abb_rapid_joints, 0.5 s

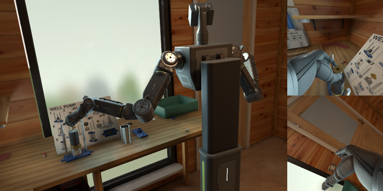R joints -12 25 58 131 77 -56 77, 399 -432 472, 75 65 12, 66 -74 -16, 81, tips 13 -10 103, 18 89 104, 3 90 105, -11 90 102, -24 88 86. L joints -34 35 62 91 34 -49 70, 239 745 209, 63 10 -77, 15 -99 0, 12, tips 13 -23 104, 13 -57 105, 5 -38 53, -8 -35 48, -18 -34 44. Torso joints 903. Base. Camera -1014 732 656, 91 -31 -26, -34 -94 -8
T_ROB_R: MoveAbsJ [-12.4,24.7,57.9,131.3,77.4,-56.3,76.9], vmax, fine, tool0;
T_ROB_R: g_MoveTo 80.6;
T_ROB_R: Set_thumb [12.5,-10.4,103.3];
T_ROB_R: Set_index [17.8,89.0,104.3];
T_ROB_R: Set_middle [3.3,89.6,105.3];
T_ROB_R: Set_ring [-10.6,89.9,102.2];
T_ROB_R: Set_little [-23.6,87.8,85.8];
T_ROB_L: MoveAbsJ [-34.1,34.7,61.9,91.4,33.5,-49.2,70.2], vmax, fine, tool0;
T_ROB_L: g_MoveTo 11.8;
T_ROB_L: Set_thumb [12.6,-22.8,104.1];
T_ROB_L: Set_index [12.9,-56.7,105.0];
T_ROB_L: Set_middle [5.4,-37.7,52.8];
T_ROB_L: Set_ring [-8.2,-34.5,47.8];
T_ROB_L: Set_little [-18.2,-34.2,43.5];
Set_torso [903.0];
Set_base [0.0,0.0,0.0];

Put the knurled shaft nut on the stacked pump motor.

T_ROB_R: MoveAbsJ [-12.4,24.6,57.9,131.2,77.4,-56.2,76.8], vmax, fine, tool0;
T_ROB_L: MoveAbsJ [-33.0,33.7,59.1,88.2,32.3,-45.1,70.1], vmax, fine, tool0;
T_ROB_L: g_MoveTo 0.0;
T_ROB_L: Set_thumb [13.6,-33.1,101.8];
T_ROB_L: Set_index [14.7,-45.6,101.9];
T_ROB_L: Set_middle [5.4,-37.7,52.7];
T_ROB_L: Set_ring [-8.2,-34.6,47.6];
T_ROB_L: Set_little [-17.9,-34.3,43.5];
Set_base [0.1,-0.1,0.0];
